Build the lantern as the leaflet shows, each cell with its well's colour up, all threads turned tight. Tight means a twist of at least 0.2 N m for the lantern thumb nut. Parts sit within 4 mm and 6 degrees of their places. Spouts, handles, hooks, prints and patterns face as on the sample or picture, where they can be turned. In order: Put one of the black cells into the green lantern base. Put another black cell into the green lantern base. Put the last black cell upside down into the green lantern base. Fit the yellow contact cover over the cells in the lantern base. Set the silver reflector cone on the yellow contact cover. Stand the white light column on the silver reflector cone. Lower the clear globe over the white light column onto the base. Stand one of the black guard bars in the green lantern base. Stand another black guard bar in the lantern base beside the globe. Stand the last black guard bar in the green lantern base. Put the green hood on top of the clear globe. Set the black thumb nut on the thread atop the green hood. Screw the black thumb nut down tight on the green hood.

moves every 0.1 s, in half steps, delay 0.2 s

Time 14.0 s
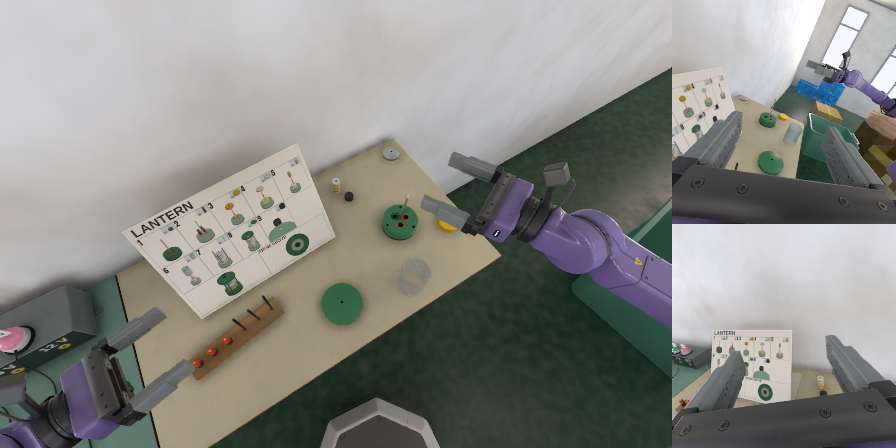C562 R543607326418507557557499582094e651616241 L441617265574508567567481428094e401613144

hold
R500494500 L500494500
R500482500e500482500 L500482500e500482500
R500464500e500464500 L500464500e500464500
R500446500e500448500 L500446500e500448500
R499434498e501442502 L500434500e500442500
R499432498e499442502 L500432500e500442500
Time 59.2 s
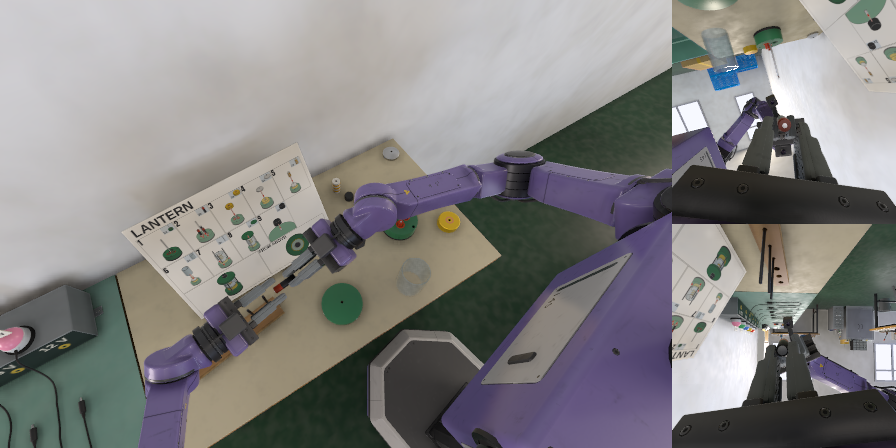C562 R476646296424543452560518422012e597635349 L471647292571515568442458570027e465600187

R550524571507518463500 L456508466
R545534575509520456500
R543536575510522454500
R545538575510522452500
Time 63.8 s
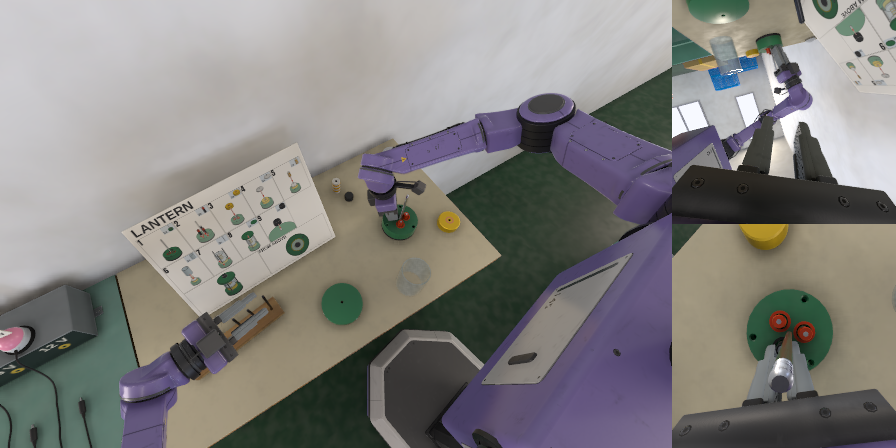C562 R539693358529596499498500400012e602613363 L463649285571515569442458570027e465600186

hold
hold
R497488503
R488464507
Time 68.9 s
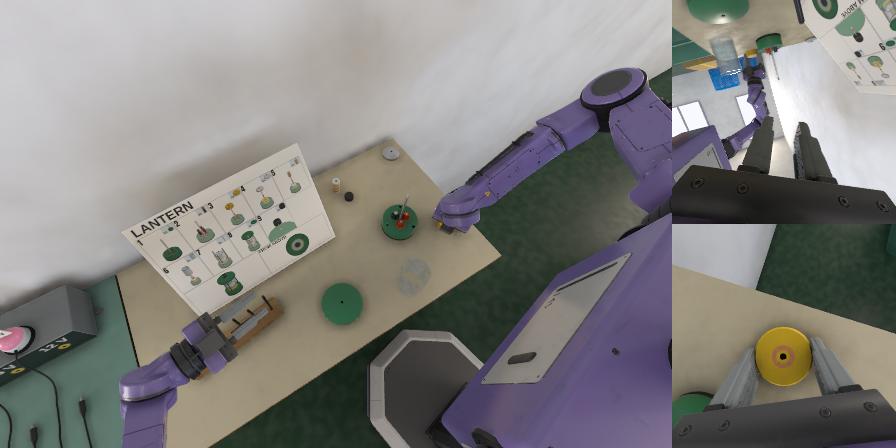C562 R581702357520592534586500448061e632604368 L462649285571515569442458570027e465601186

R479382491500484500500
R462374483499472498500
R444374478501462498500
R428382472501454498500
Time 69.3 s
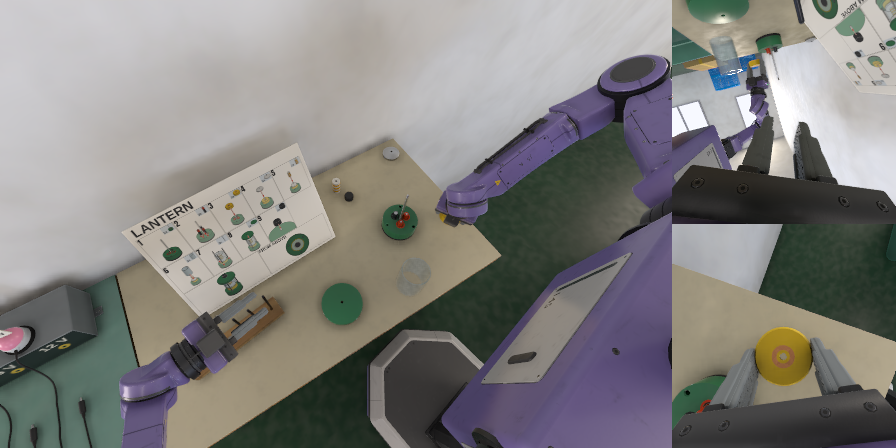C562 R579688356518592535588501453061e635598368 L463649285571515568442458570027e465601186

R415390469500450500500
R402396468500448500500
R394402466500448500500
R385412465500450500500
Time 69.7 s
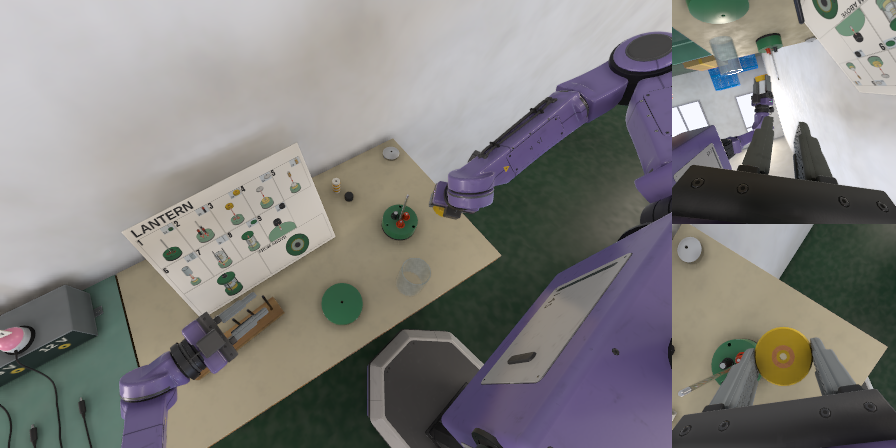C562 R568669352510592538597500475061e632589369 L462649285571515569442458570027e465601186

R387426464500452500500
R410466472500464500500
R443504482500476500500
R473524493
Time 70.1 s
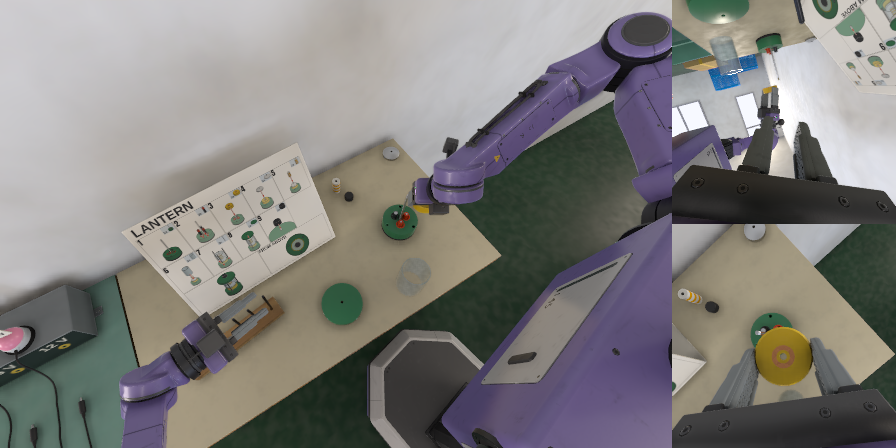C562 R550656347500592540600500502061e620581368 L462649285571515569442458570027e465601186

hold
hold
hold
hold
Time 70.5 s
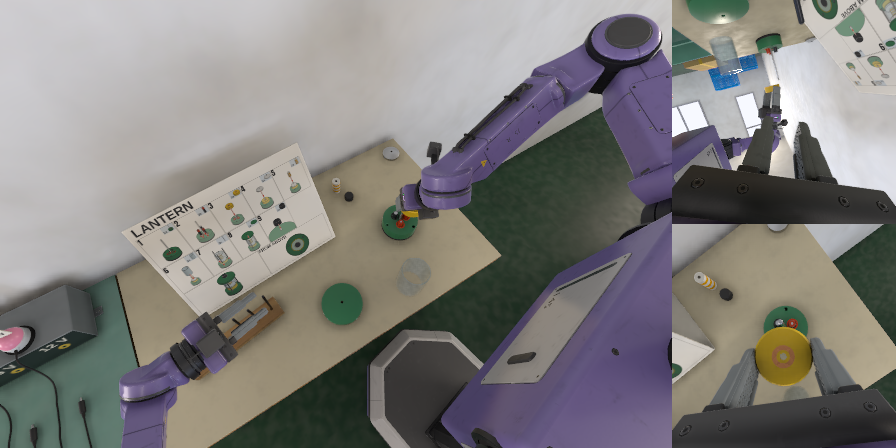C562 R545658346497592540600500509061e613581367 L462649285571515569442458570027e465601186

hold
R498502523
R498504546
R496512561
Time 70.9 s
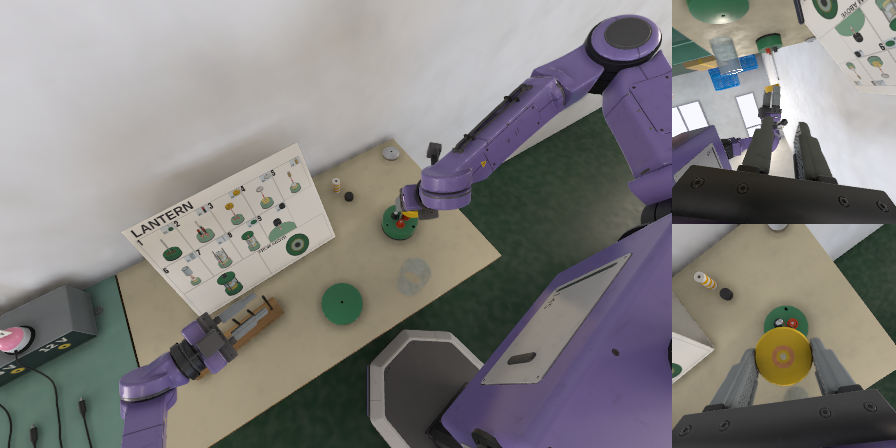C562 R545658345497592540600500509061e613581367 L462649285571515569442458570027e465601186

R495520559
R497532542
R498538523
R498538509
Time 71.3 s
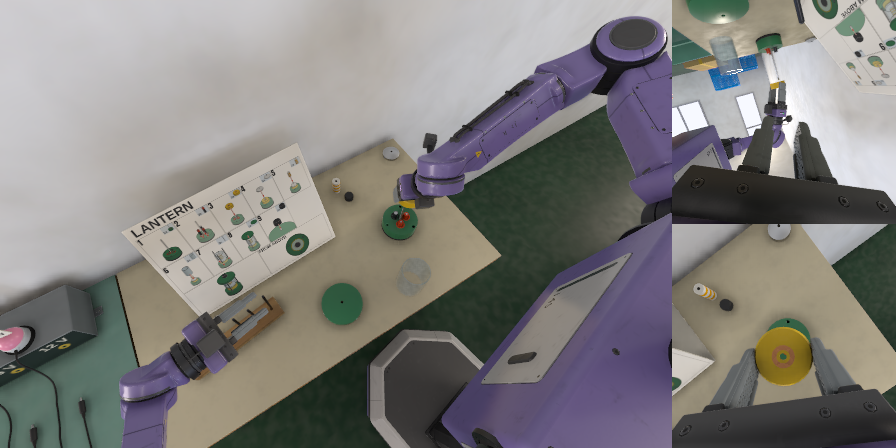C562 R544660354497592540600500509061e617582368 L463649285571515569442458570027e465601186

R500536500
R500532500
R500528500
R500520500498500501500
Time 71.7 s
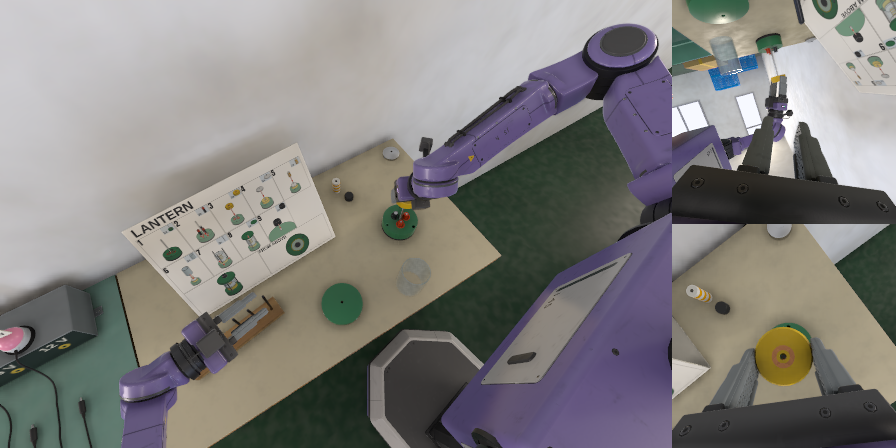C562 R544666356497592540600500509061e616585368 L462649285571515569442458570027e465601186

R500510500
hold
hold
hold
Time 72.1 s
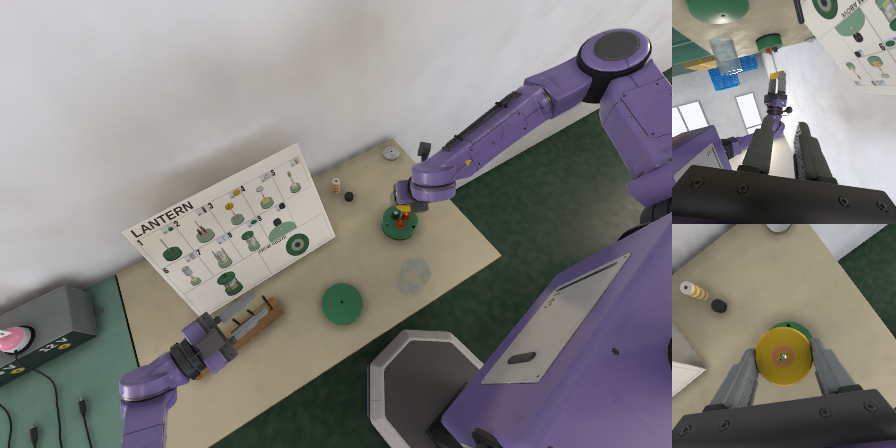C562 R544669356497592539600500509061e616587368 L462649285571515569442458570027e465601186

R500520500
R500540500
R500562500
R500572500
R500574500
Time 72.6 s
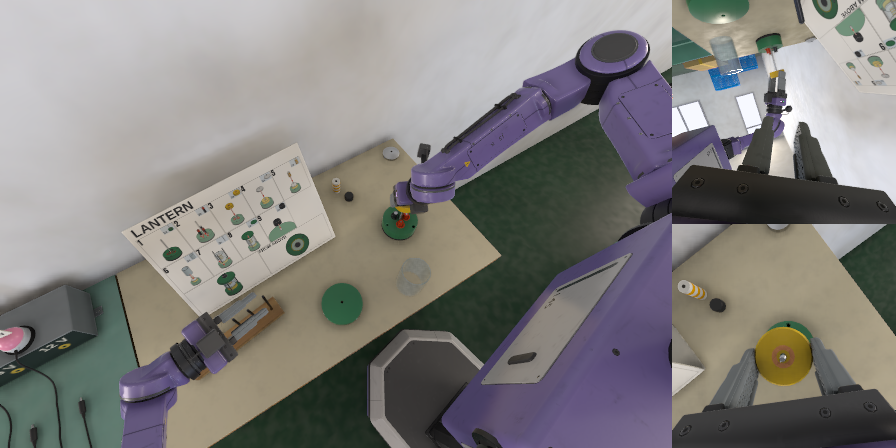C562 R544671356497592539600500509061e615588368 L462649285571515569442458570027e465601186

R501572498
R500564500
R502558499
R500546500
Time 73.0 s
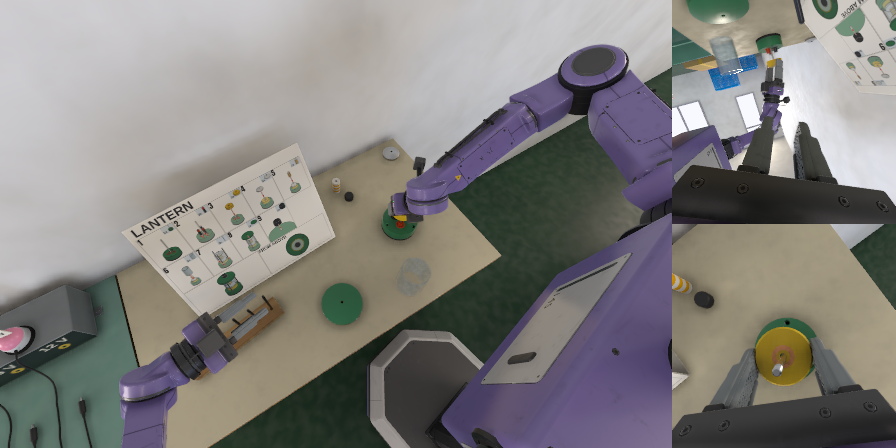C562 R544683356497592539600500509061e613594368 L462649285571515569442458570027e465601186

R502538499
R500524500
hold
hold
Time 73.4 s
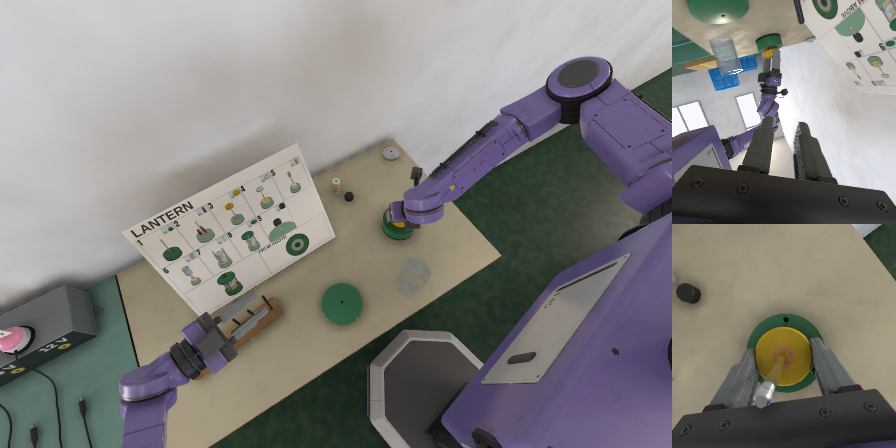C562 R544691356497592539600500509061e611599368 L462649285571515569442458570027e465601186

hold
R500500500500500500513
hold
R500500500
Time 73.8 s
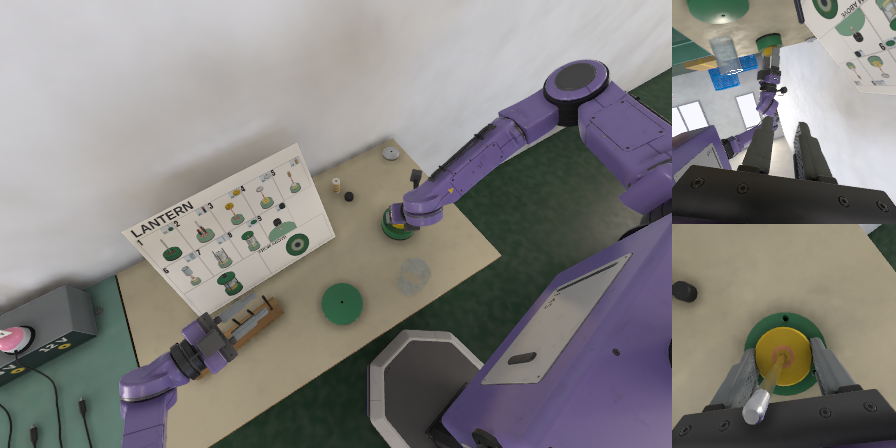C562 R544692356496592539600500509061e611600368 L462649285571515569442458570027e465601186

hold
R499496498
R500476494
R502450485
R503416472
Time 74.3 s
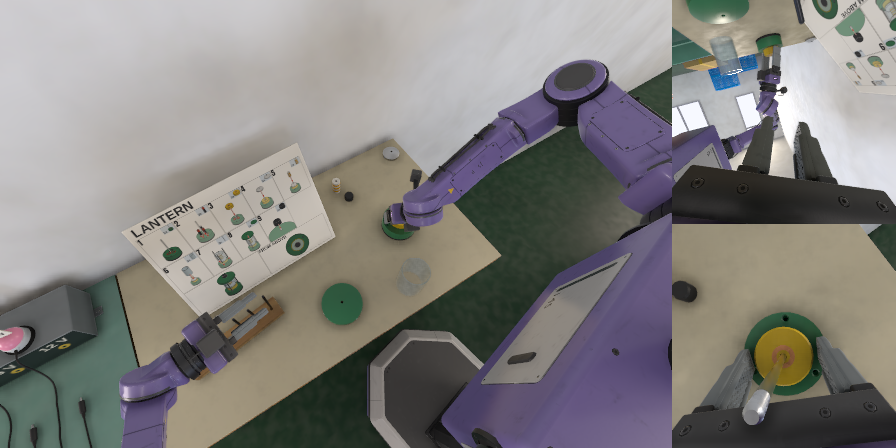C562 R544692356496592539600500509074e610600368 L462649285571515569442458570027e465601186

R504394462
R506382467502496499500
R506388490502492499500
R504428536502486499500
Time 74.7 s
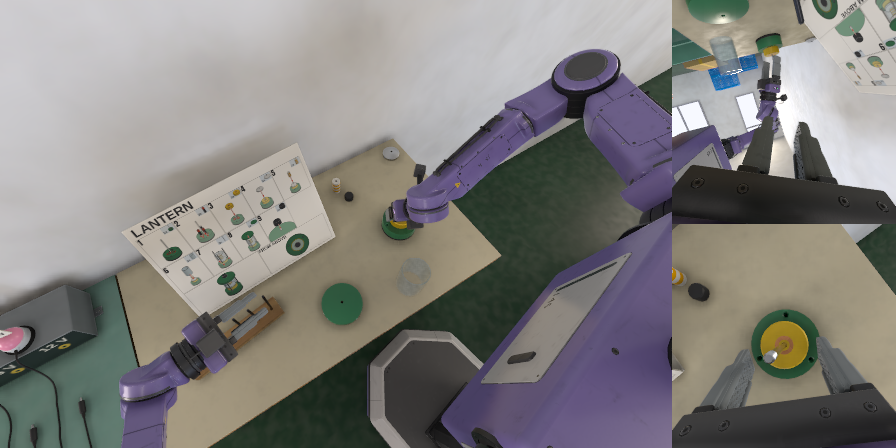C562 R544682352496592539600500509074e612594368 L462649285571515568442458570027e465601186

R500472585502482499500
R497510619502478501500
R495526636502478501500
R495534638504478501500
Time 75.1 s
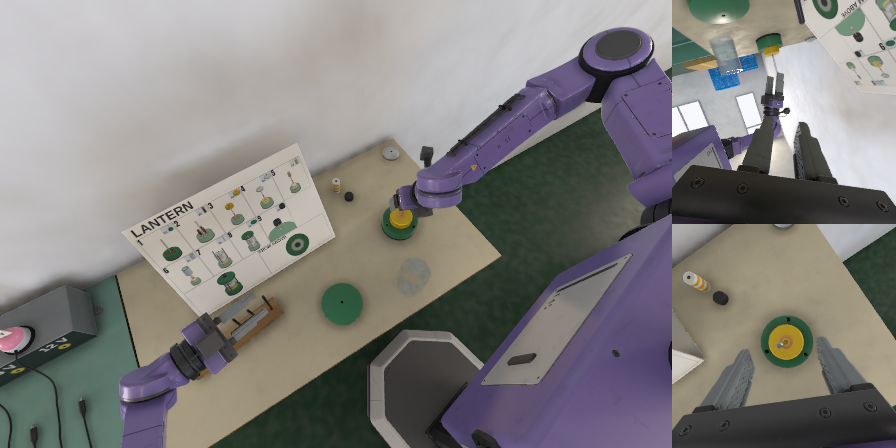C562 R545669355494591540599500515074e617586369 L462649285571515569442458570027e465601186

R495536638504476501500e542528501
R495536638504476501500
R495536638504476501500
R496536640505476503500
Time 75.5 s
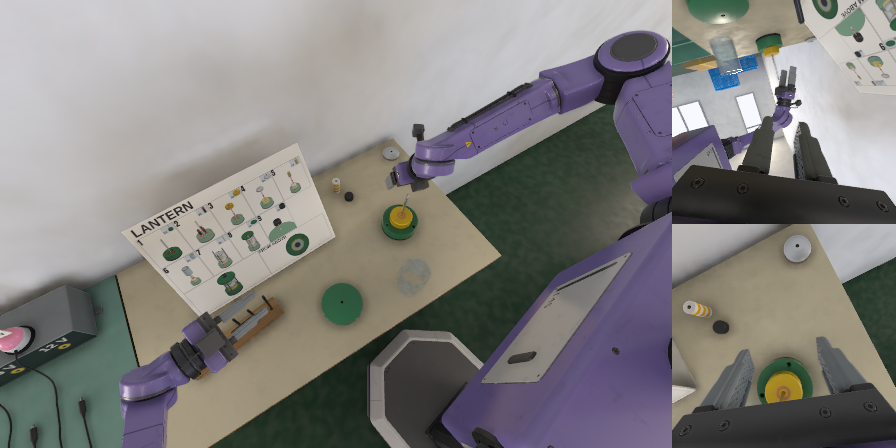C562 R544673376489591540596500527074e625589369 L463649285571515569442458570027e465601186

R498538639503476503500
R498538639503476503500
R497538637503478503500
R496544632504478501500
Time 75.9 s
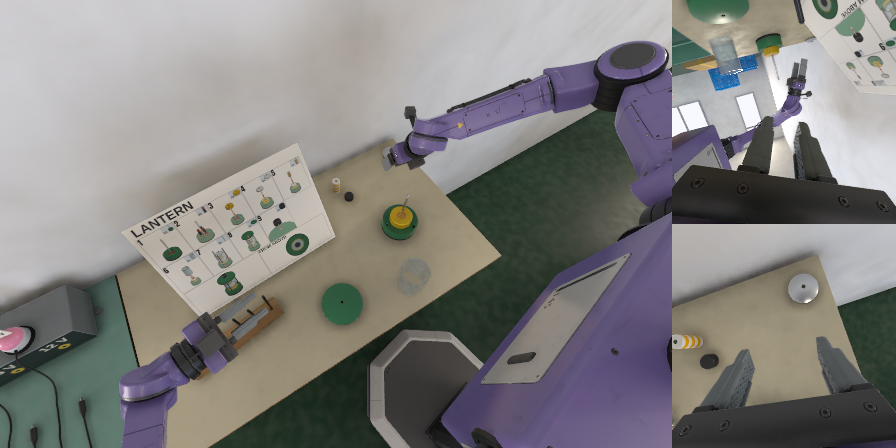C562 R543679397483590540592500539074e628593369 L463649285571515569442458570027e465601186

R495552619504480501500
R496560586504484501500
R497560551
R499544521
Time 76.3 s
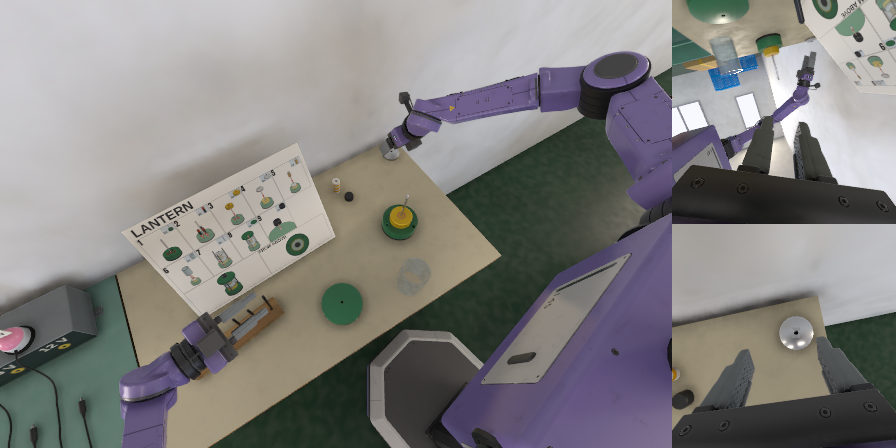C562 R543686418478590538587500550074e625598369 L463649285571516569442458570027e465601186

R500526506
hold
hold
hold
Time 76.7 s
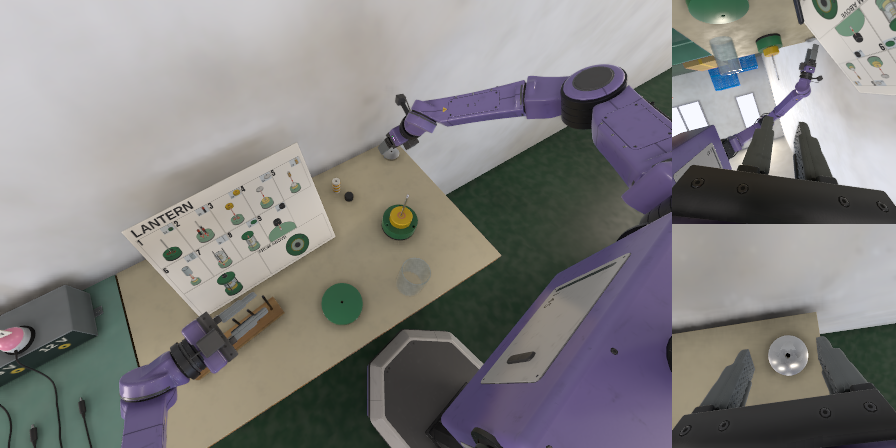C562 R543693425476589538585500553074e621603368 L462649285571515569442458570027e465601186

hold
R500516500
R501534502
R502546501
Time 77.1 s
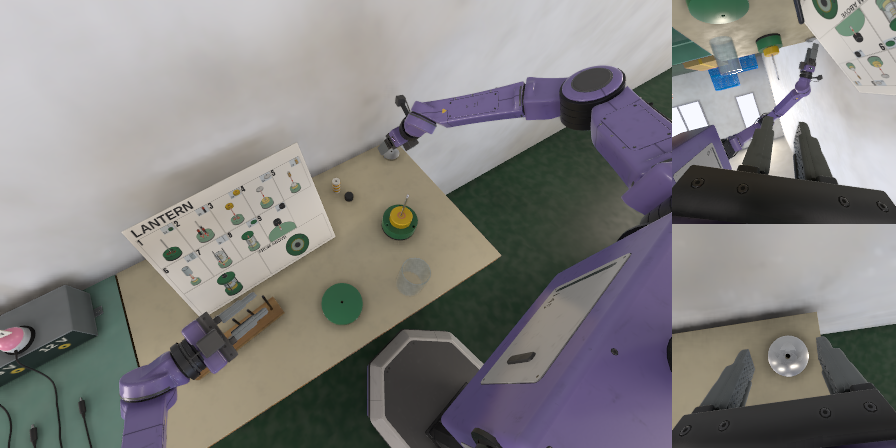C562 R543694425476589539585500553074e620603368 L462649285571515569442458570027e465601186

R503548503
R501534502
hold
hold
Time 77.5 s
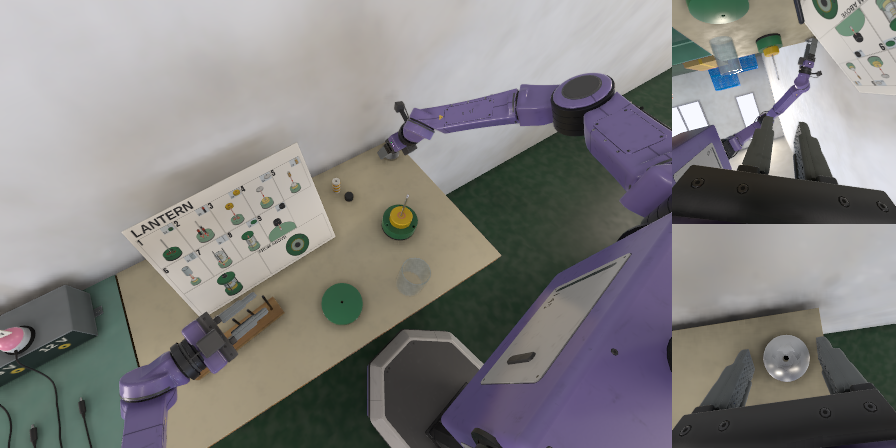C562 R543700425476589539585500553074e618606368 L462649285571515569442458570027e465601186

R499502498500500500477
hold
hold
hold
hold
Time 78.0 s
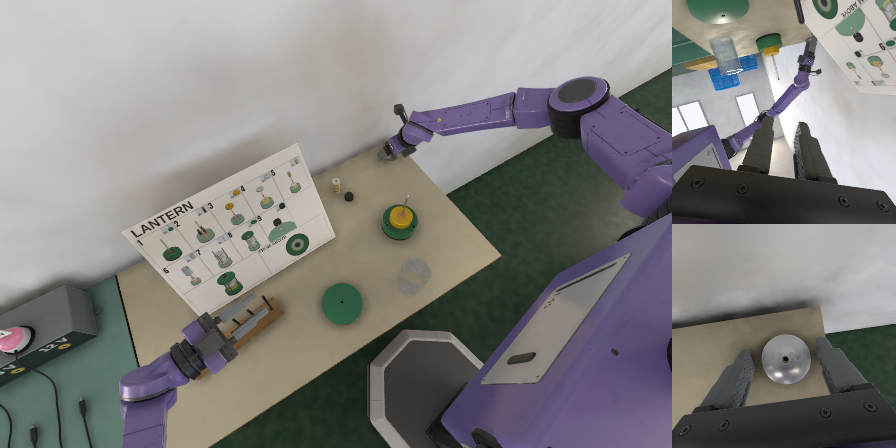C562 R543702425476589539585500553074e617608367 L462649285571515569442458570027e465601186

hold
hold
hold
R500472500
R501442496
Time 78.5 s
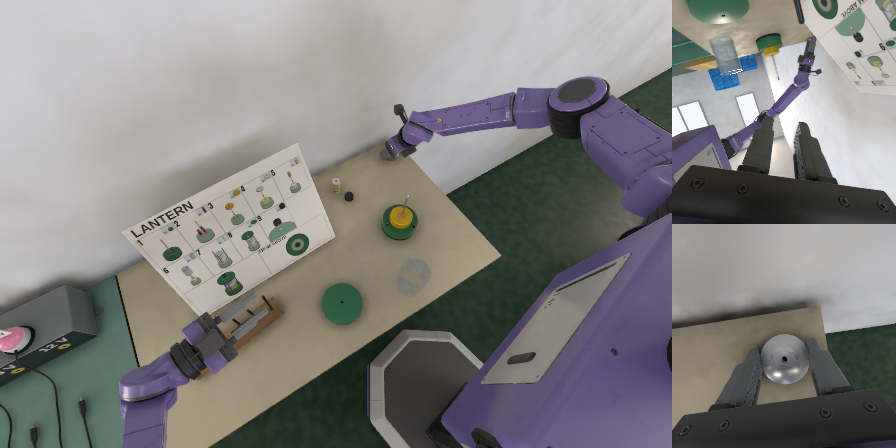C562 R543702425476589539585500553054e617608367 L462649285571515569442458570027e465601186

R505410474500492500500
R511394447500484500500
R514396413500476500500
R518406390500468500500
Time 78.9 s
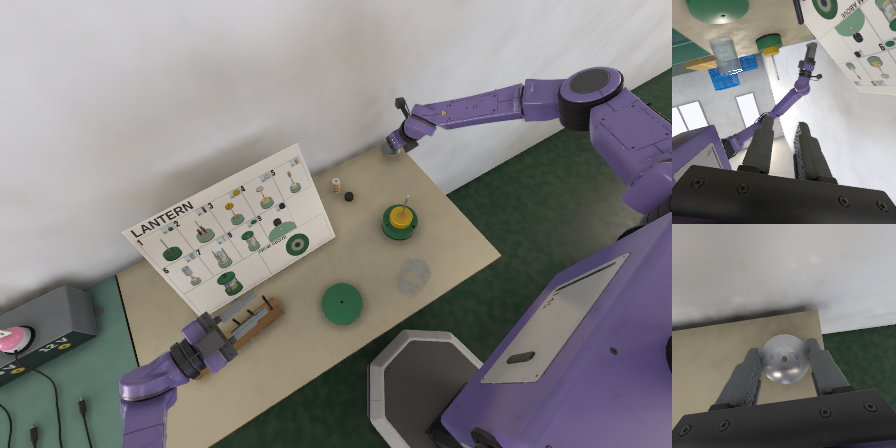C562 R543693423475589538584500555054e620604368 L462649285571515568442458570027e465601186

R518416373498464501500
R518422367498462501500
R518424365498464501500
R517426363498464501500e573482480
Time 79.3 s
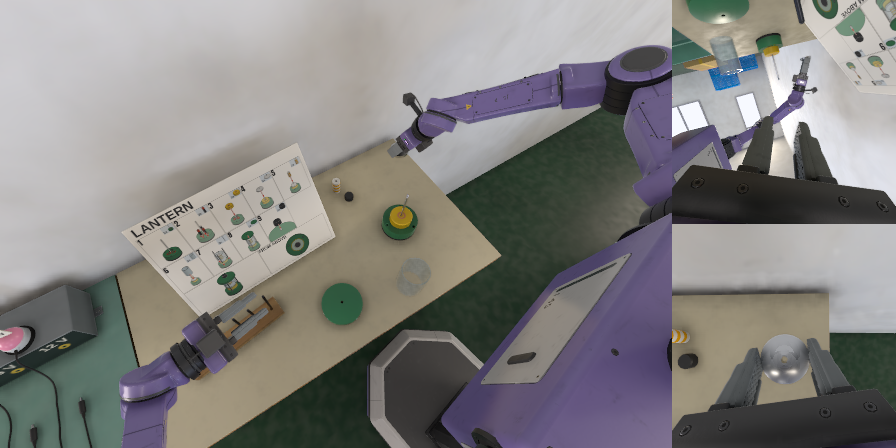C562 R546678407469589534574500568054e634594368 L462649285571515568442458570027e465601186

R519428360499466498500
R519430360499466498500
R516432359499466498500
R516434359498466501500
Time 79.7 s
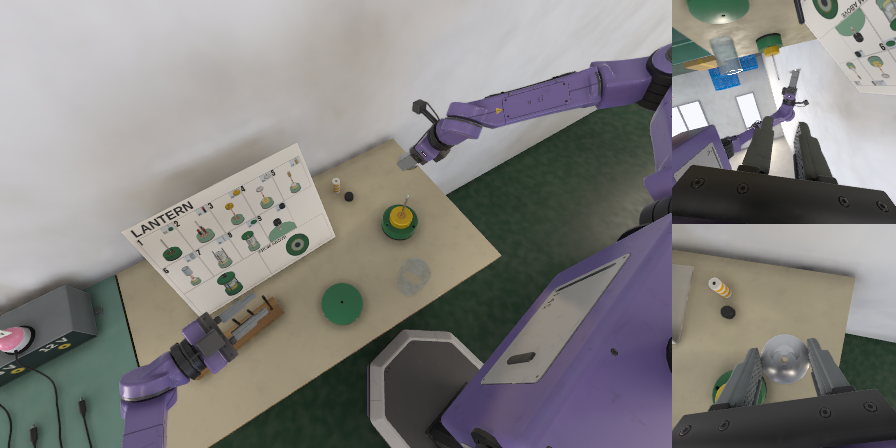C562 R548667386463589527560500580054e646590365 L463649285571515568442458570027e465601186

R516440357498466501500
R517450363498468501500
R513482395499474498500
R509514431
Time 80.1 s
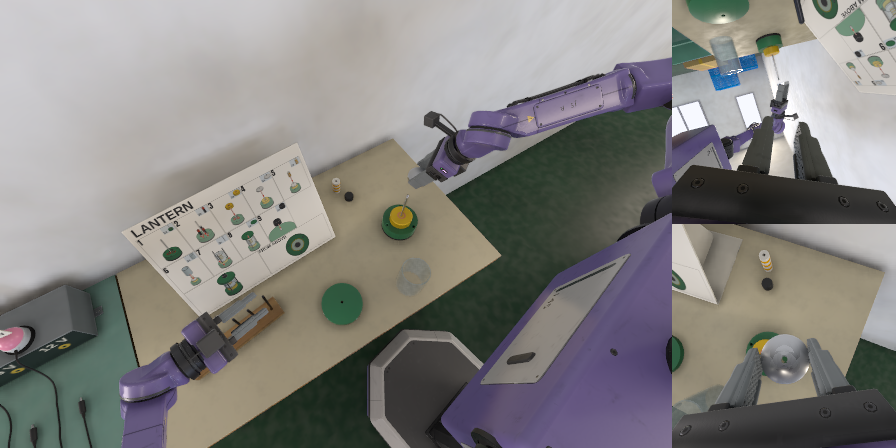C562 R550657364459589520544500590054e654588362 L462649285571515568442458570027e465601186

R503528466
R500522485498496501500
hold
hold
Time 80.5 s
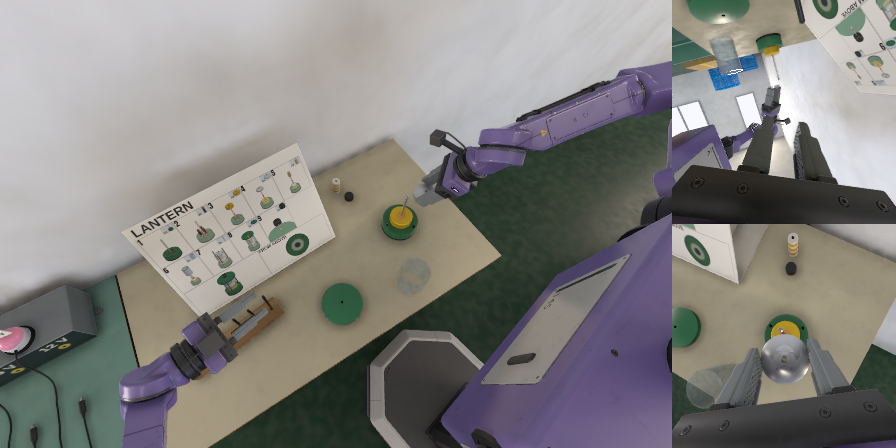C562 R552657353458589517536500593054e655588362 L462649285571515569442458570027e465601186

R502500499
hold
R497502503
R479504508
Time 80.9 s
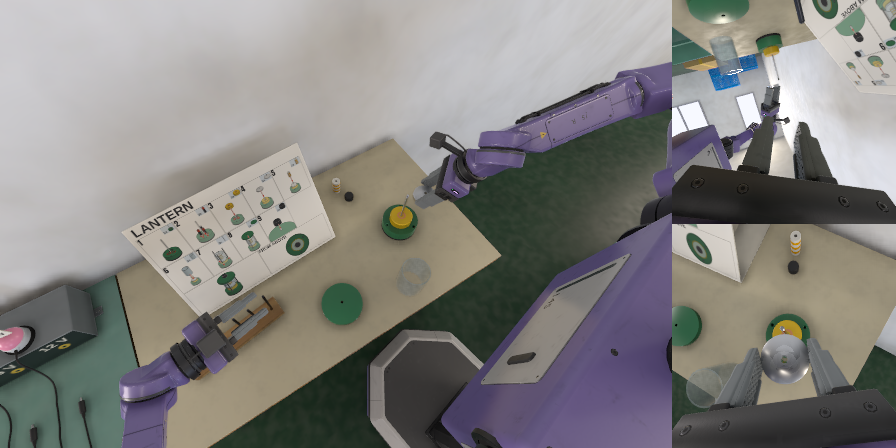C562 R552658352457589516535500593054e655589362 L463649285571515569442458570027e465601186

R462506514
R451512517
R449518518
R464522514
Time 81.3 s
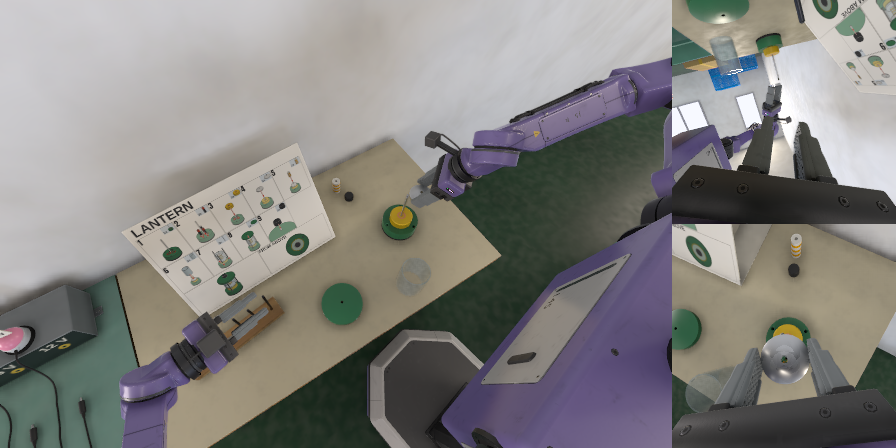C562 R549659354457589516535500594054e652588363 L463648285571515569442458570027e465601186

R479526508
R495526503
R500524500
R500516500
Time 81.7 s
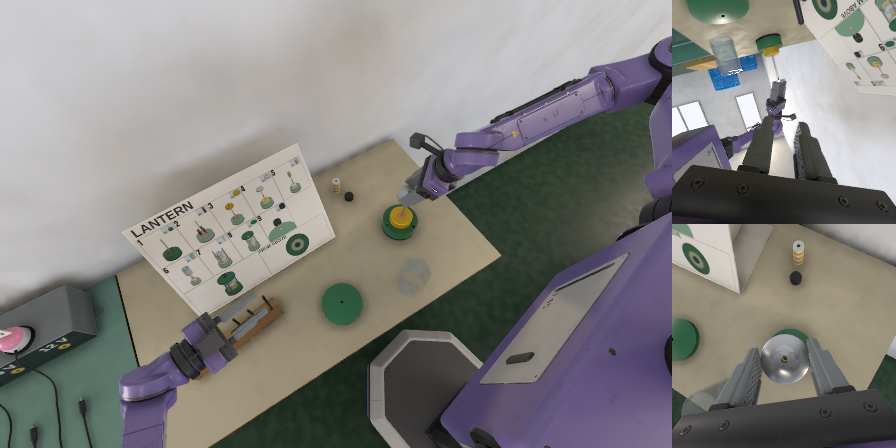C562 R543662356457589516536501593054e644587366 L462649285571515569442458570027e465601186

hold
hold
hold
hold
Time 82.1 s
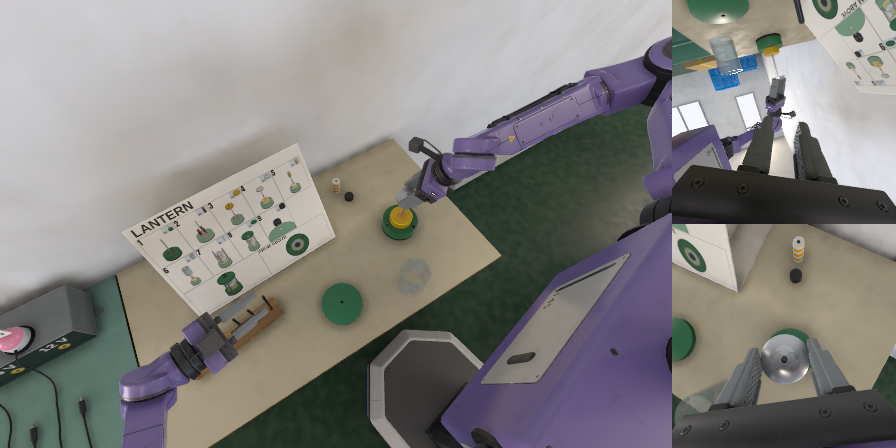C562 R543665356457589516536501593054e643588366 L462649285571515569442458570027e465601186

R500524500e497512503
R500550500e489522505
R500576500e481532507
R500586500e473534507
R502586499e476534504
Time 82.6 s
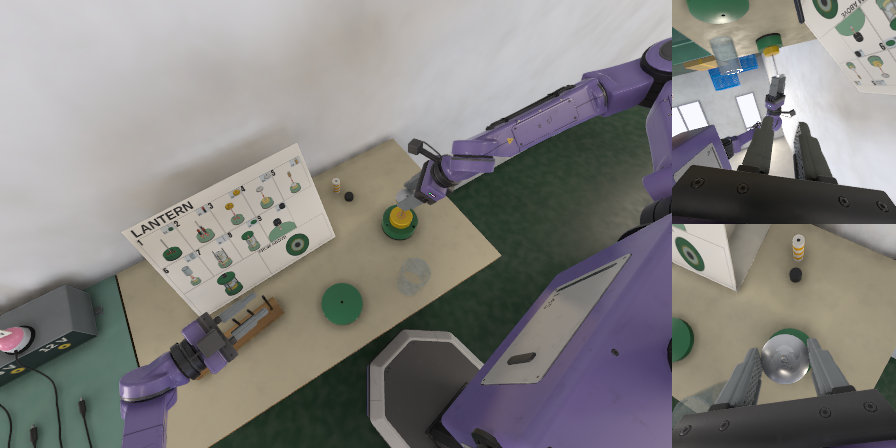C562 R543667356457589516535500593054e643590366 L463648285571515569442458570027e465601186

R502576499e476530504
R502562499e482526503
R502550499e486522502
R501532498e490516501
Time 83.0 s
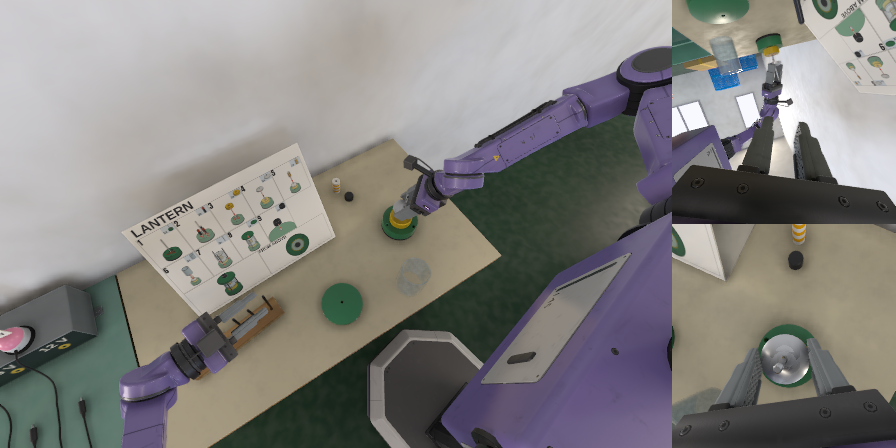C562 R543681356457589516536500593054e639595367 L462649285571515569442458570027e465601186

Re492508500
hold
R500502500
hold
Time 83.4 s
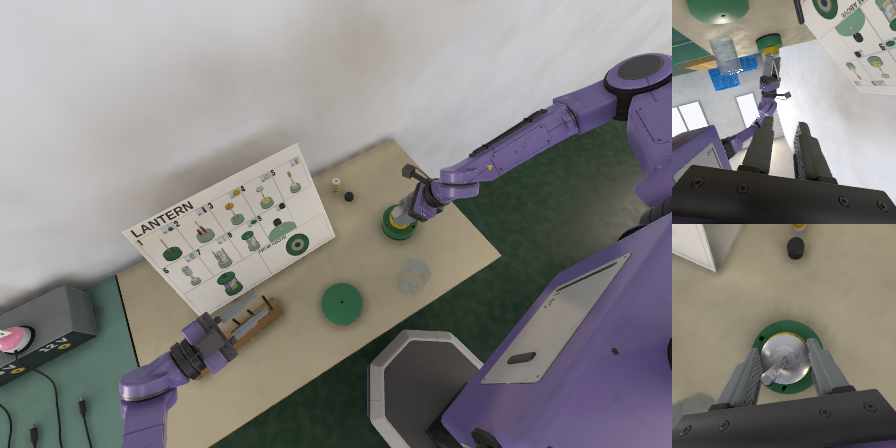C562 R543687356457589516535500594054e637597368 L462649285571515569442458570027e465601186

hold
R500500500500500500514
hold
R500500500
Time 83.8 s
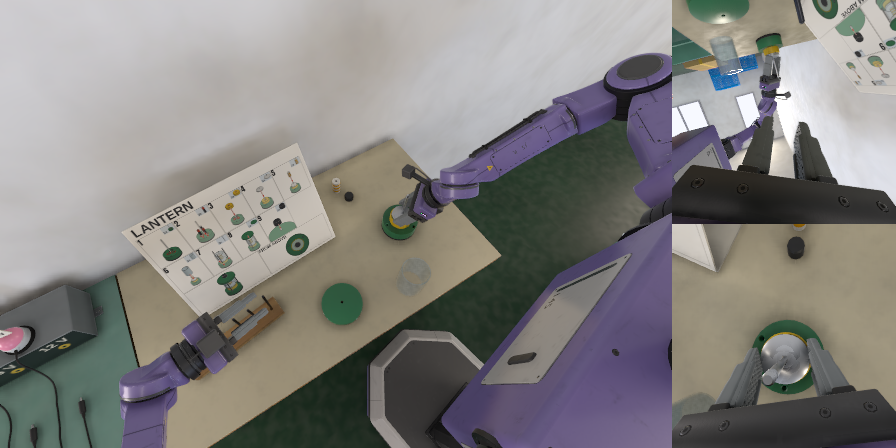C562 R543687356457589516535500593059e637597368 L463649285571515569442458570027e465601186

hold
R502496499
R506474498
R515448496
R532416489
